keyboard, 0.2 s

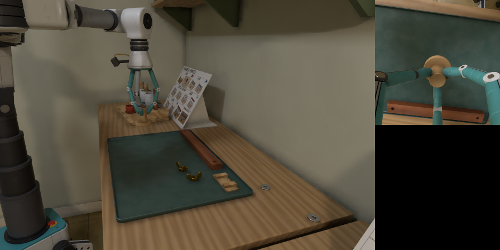R -154 240 856, 0 100 -1, 7 1 100, 21, tips 0 -17 199, 14 8 199, -15 9 199. Base. Camera 426, 0 32 95, 100 -1 0

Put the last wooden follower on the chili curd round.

> a4 r11 w47 x15
